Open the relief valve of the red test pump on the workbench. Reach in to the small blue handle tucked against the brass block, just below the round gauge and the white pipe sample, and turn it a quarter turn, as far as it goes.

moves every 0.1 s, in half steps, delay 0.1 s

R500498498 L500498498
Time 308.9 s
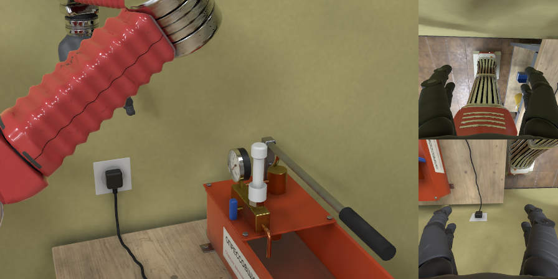C524 R445596502500600500406500467126t518426647i518574647m482574647r482426647e490535433 L342600467500600500594500533126t518574647i518426647m482426647r482574647e270553428

R514506495502500496500t500504500i500496500m500496500r500504500
R535518486503500490500t500507500i500493500m500493500r500507500
R556530480506500483500t500510500i500490500m500490500r500510500
R572540475508500479500t500510500i500490500m500490500r500510500
R580544472510502477500t500509500i500490500m500490500r500510500 L502496498
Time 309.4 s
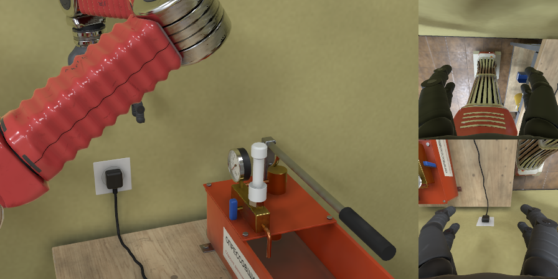C524 R453602499509600503406509467114t518435647i518565647m482565647r482435647e493537430 L342600467500600500594500533126t518574647i518426647m482426647r482574647e270553428

R582544472509502475500t500507500i500490500m500490500r500510500
R584546471507500475500t500505500i500489500m500489500r500511500
R582544472507500475500t500505500i500489500m500489500r500511500
R580542472508500477500t500506500i500489500m500489500r500511500
R576538472508500479500t500507500i500489500m500489500r500511500
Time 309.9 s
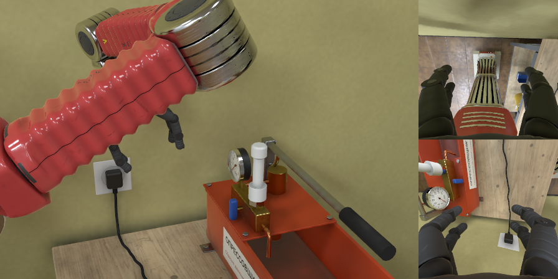C524 R475614491529595510410531469087t518446647i518549647m482549647r482451647e501542418 L342600466500600500594500533126t518574647i518426647m482426647r482574647e270553428

R572536473506500479500t500508500i500489500m500489500r500511500
R564532475506498481500t500508500i500490500m500490500r500510500
R552526479505498485500t500509500i500495500m500495500r500505500
R544520481505500489500t500509500i500497500m500497500r500503500
R535514486503500492500t500505500
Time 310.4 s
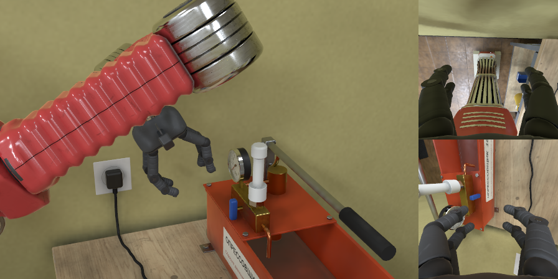C524 R492623485544589515417546470061t518458647i518536647m482536647r482464647e501539409 L342600466500600500594500533126t518574647i518426647m482426647r482574647e270553428

R525510489503500494500t500509498i500483496m500483496r500517496
R515506492t500501500i500499500m500499500r500501500
R508500495t500504499i500497499m500497499r500503499
Rt500500501i500508501m500508501r500492501
hold
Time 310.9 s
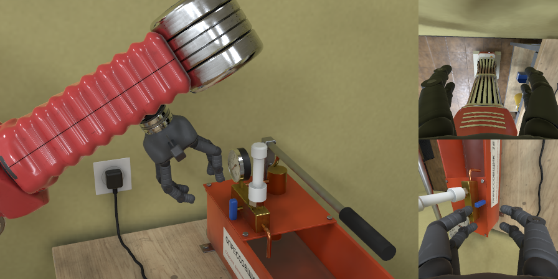C524 R497625483547587517418550471049t518465646i518530646m482530646r482470646e501538406 L342600466500600500594500533126t518574647i518426647m482426647r482574647e270553428

hold
hold
hold
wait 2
R512518503
R523540508500500498500
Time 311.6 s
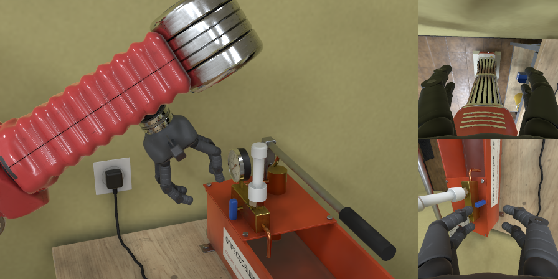C524 R497625483547587517418550471053t518466647i518534646m482534646r482466646e501538406 L342600466500600500594500533126t518574647i518426647m482426647r482574647e270553428

R529552511
R527550511
R523544508
R516538502
R512528501
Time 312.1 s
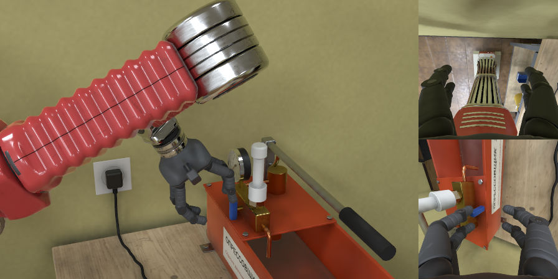C524 R504639486547586517419550471053t518466647i518534646m482534646r482466646e503544411 L342600466500600500594500533126t518574647i518426647m482426647r482574647e270553428

R510520499
R507506493
R505496487
R504490483
R506492481
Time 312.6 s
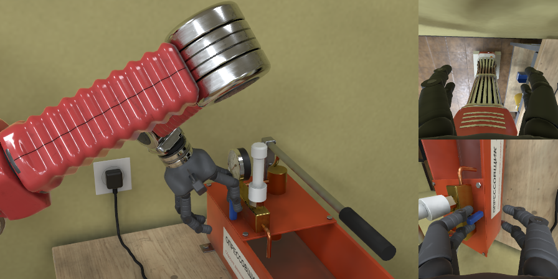C524 R506642485547586517419550471053t518466647i518534646m482534646r482465646e504545412 L342600467500600500594500533126t518574647i518426647m482426647r482574647e270553428

R510492477
R509496475
R509500473
R509506475
R510510479r500503500
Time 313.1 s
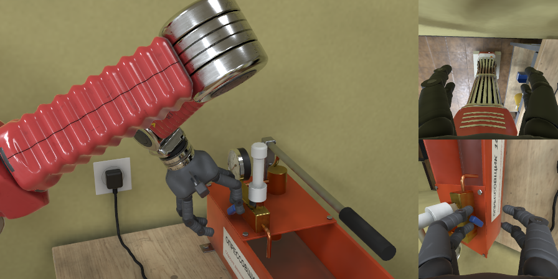C524 R507641481548586518419551470053t518466647i518534646m482534646r482463646e503542408 L342600467500600500594500533126t518574647i518426647m482426647r482574647e270553428

R508512481r500504501
R506516483r500505501
R505516489
R503512494r500507500
R502506496r500508500
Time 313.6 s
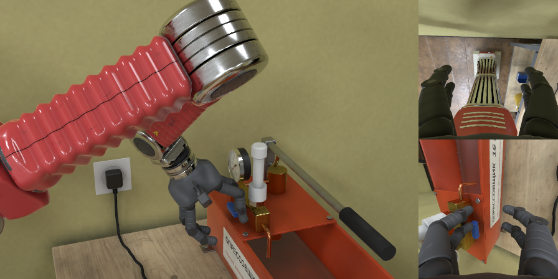C524 R508644478548586518419551471053t518466647i518534646m482534646r482462647e503542407 L342600466500600500594500533126t518574647i518426647m482426647r482574647e270553428

Rr500508500
Rr500509499
R502504496t500498499i500502500m500502500r500508499
R498494498t500494500i500505501m500505501r500504500
R494478499t500491500i500509500m500509500r500499500
R485460495t500489500i500511500m500511500r500495500
R477444490t500489500i500512500m500512500r500488500
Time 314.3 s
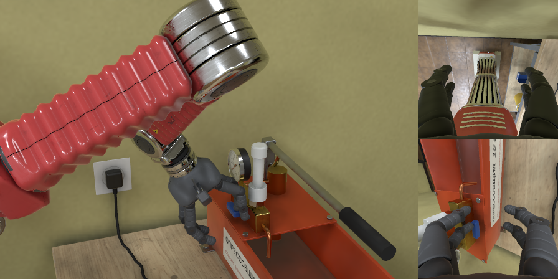C524 R508642478548586517419551471062t518460647i518539647m482539647r482463647e502541407 L342600467500600500594500533126t518574647i518426647m482426647r482574647e270553428

R464428486t500489500i500512500m500512500r500485500e479462472
R456416482r500488500
R452412481e486478459
R452418481e502502460
R462436484e511518471
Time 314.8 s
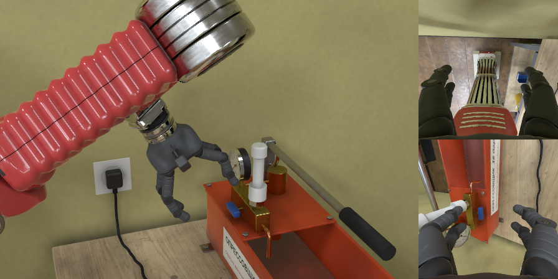C524 R498624474548586517419551471091t518446647i518553647m482553647r482447647e498533398 L342600466500600500594500533126t518574647i518426647m482426647r482574647e270553428

R477456488e514524484
R489478495e512518495
R496490498 L500498500
hold
hold
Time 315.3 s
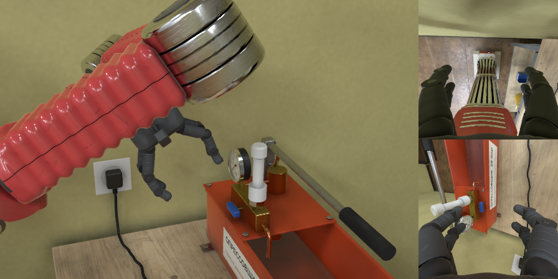C524 R492614472548586517419550471091t518446647i518554647m482554647r482446647e500536393 L342600466500600500594500533126t518574647i518426647m482426647r482574647e270553428

hold
hold
hold
hold
hold
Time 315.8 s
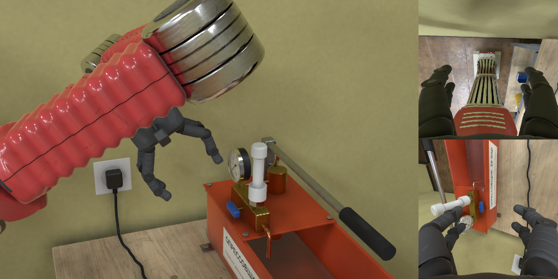C524 R492614472548586517419550471091t518446647i518554647m482554647r482446647e500536393 L342600466500600500594500533126t518574647i518426647m482426647r482574647e270553428

hold
hold
hold
hold
hold
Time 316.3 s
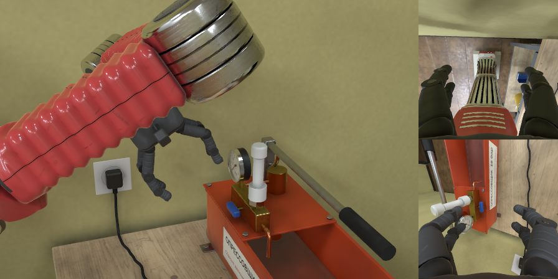C524 R492614472548586517419550471091t518446647i518554647m482554647r482446647e500536393 L342600466500600500594500533126t518574647i518426647m482426647r482574647e270553428

done
